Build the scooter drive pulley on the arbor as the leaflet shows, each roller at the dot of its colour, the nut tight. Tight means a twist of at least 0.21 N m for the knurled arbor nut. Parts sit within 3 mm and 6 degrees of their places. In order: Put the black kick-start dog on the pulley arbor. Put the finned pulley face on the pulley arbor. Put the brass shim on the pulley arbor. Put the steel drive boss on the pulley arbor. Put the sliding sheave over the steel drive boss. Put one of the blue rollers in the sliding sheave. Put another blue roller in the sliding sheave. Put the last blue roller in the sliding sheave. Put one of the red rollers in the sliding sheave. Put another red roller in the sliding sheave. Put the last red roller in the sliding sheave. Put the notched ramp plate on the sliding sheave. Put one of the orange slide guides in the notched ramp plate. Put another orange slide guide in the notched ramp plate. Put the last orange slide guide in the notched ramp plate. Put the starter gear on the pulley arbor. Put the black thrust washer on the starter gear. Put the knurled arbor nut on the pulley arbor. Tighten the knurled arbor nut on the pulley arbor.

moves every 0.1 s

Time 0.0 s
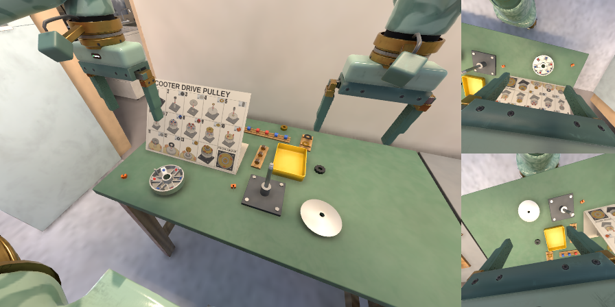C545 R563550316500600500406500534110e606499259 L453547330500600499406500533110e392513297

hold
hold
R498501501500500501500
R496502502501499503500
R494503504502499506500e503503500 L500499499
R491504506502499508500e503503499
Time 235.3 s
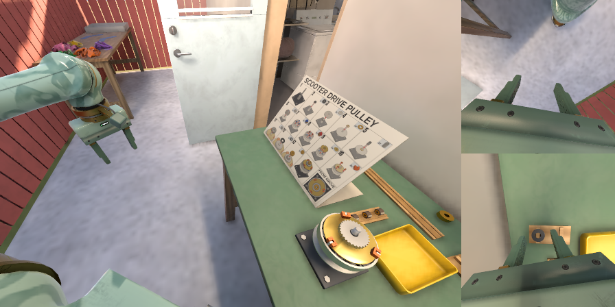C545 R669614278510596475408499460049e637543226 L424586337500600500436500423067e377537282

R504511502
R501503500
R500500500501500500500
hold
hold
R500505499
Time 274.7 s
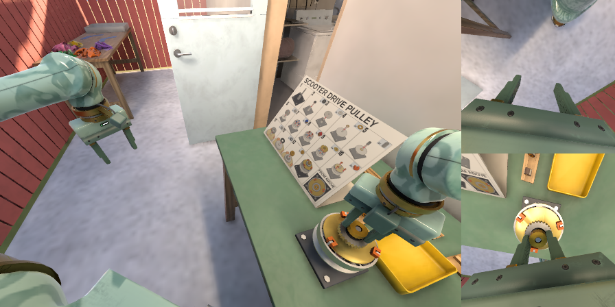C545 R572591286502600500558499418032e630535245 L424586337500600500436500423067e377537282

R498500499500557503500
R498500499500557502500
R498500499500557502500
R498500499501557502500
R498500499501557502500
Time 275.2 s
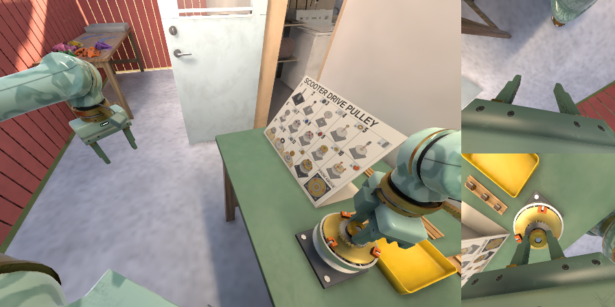C545 R572591286501600500454500411032e630528244 L424586337500600500436500423067e377537282

R498500499500558501500
R498500499500558501500
R498500499500557502500
R498500499500557502500
R498500499500558502500
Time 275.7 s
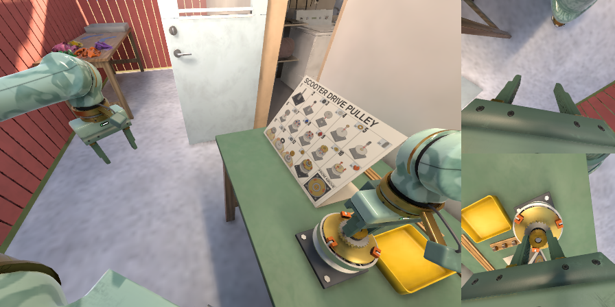C545 R572591286501600500400501500032e628520244 L424586337500600500436500423067e377537282

R498500499500558502500
R497500499500557502500
R497500499500557502500e497490500
R498500499500545502500
R498500499500521502500
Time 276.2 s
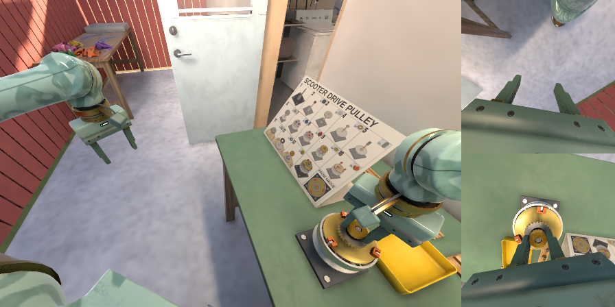C545 R572592286502600500441501581032e626513245 L424586337500600500436500423067e377537282

hold
hold
R498500499501500502512
hold
hold
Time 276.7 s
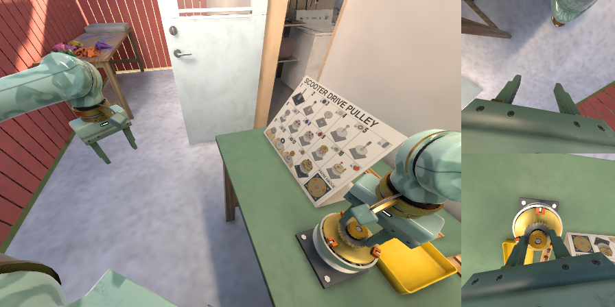C545 R572592286500600500443500582044e626513245 L424586337500600500436500423067e377537282

hold
R500500499500496500500
R500500499500476499500
R500499500500454499500
R500499500500445500500
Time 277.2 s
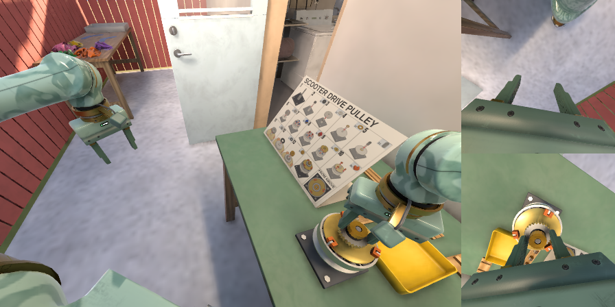C545 R572592286500600500412500547044e627516245 L424586337500600500436500423067e377537282

R500500500500442500500
R500500500501443499500
R500499500501443499500
R500499500500443499500
R500500500500442499500
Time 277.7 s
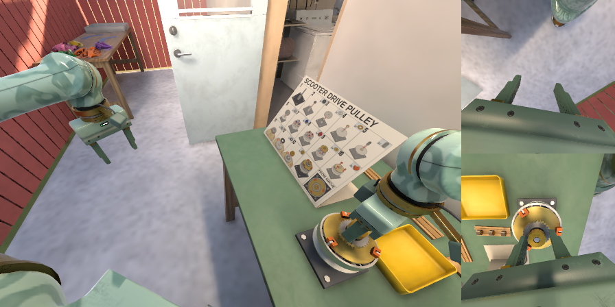C545 R572592286500600500418500443044e629524244 L424586337500600500436500423067e377537282

R500500499501442499500
R500500499501444499500
R500500499500443499500
R500500500500443499500
R500500500501443499500
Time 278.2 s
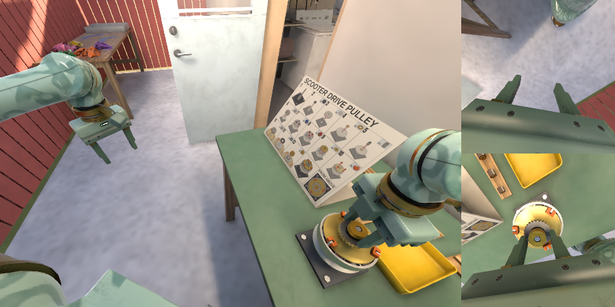C545 R572592286500600500513500401044e630531244 L424586337500600500436500423067e377537282

R500500500501443499500
R500500500500443499500
R500500500500442499500
R500499500501442499500
R500499499501443499500
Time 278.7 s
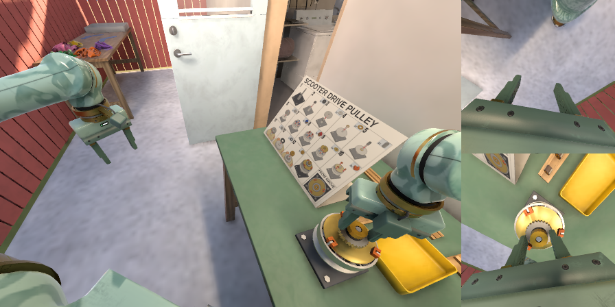C545 R572592286500600500594500466044e631539244 L424586337500600500436500423067e377537282

R500500499501442499500
R500500500500443499500
R500500500500444499500e498518501
R500500499500442499500
R500500499500443499500
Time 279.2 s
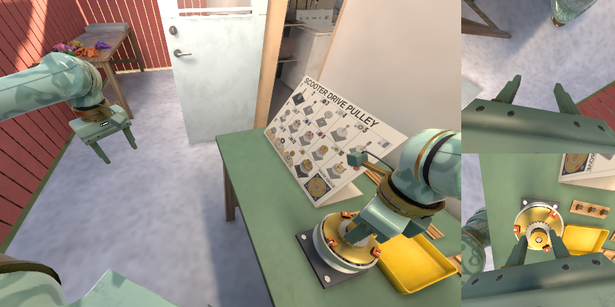C545 R572592286500600500573500568044e630548245 L424586337500600500436500423067e377537282

R500500500500447500500
R500500500500467500500
R500500499500489500500
R500499499
hold
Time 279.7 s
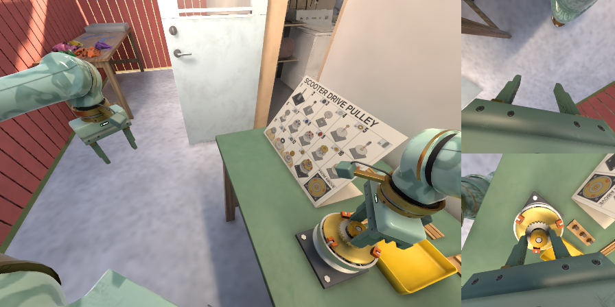C545 R572591286500600500540500592044e629551245 L424586337500600500436500423067e377537282

R500500500500501500460
R500500500500500500460
R500500499500500500468
hold
R500500499500504500500
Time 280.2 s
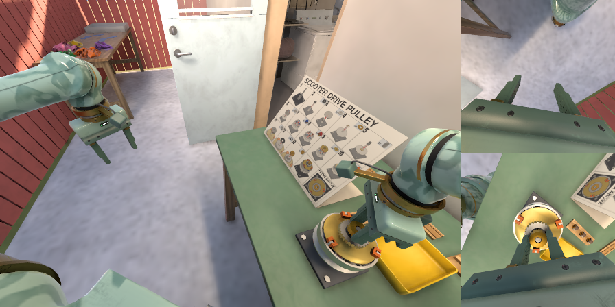C545 R572591286500600500541500591032e629551245 L424586337500600500436500423067e377537282

R500500499500524500500
R499500499500546501500
R499500499500556501500
R499500499500557501500
R499500498499558501500
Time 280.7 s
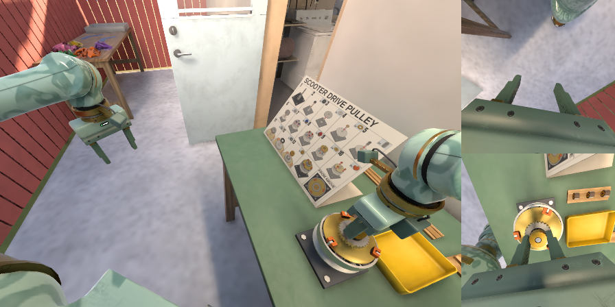C545 R572592286501600500597499525032e630544245 L424586337500600500436500423067e377537282

R499500498499558502500
R499500498500558502500e501490499
R498500498500558502500
R498500498500557502500
R498500499500558503500
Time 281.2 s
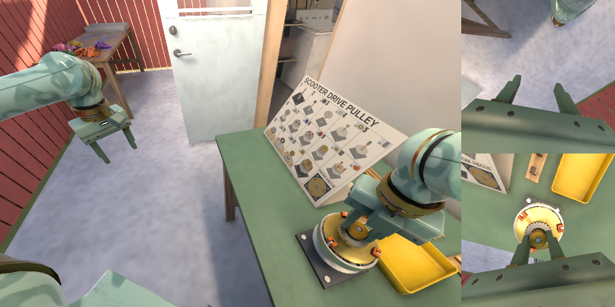C545 R572591286502600500567499426032e630537245 L424586337500600500436500423067e377537282

R498500499500557503500
R498500499500559502500
R498500499500559502500
R498500499500558502500
R498500499500558502500
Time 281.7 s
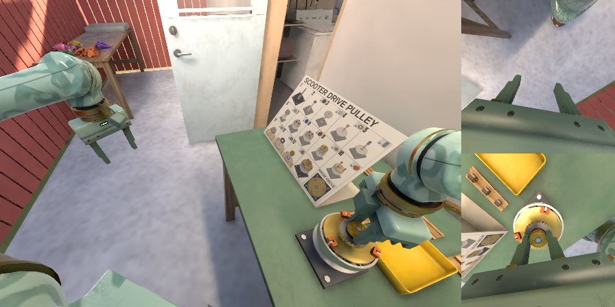C545 R572591286501600500464500407032e630529244 L424586337500600500436500423067e377537282

R497500499501558502500
R497500499500557502500
R497500499500558502500
R498500499500558501500
R498501499500558502500
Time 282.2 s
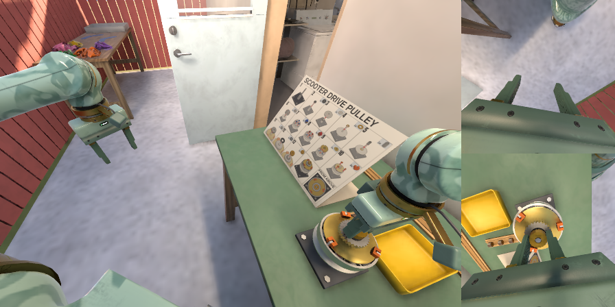C545 R572591286501600500401501489032e628521244 L424586337500600500436500423067e377537282

R498501499500559502500
R498501499500558502500
R497501499500558502500
R498501499500555502500
R498501499500535502500
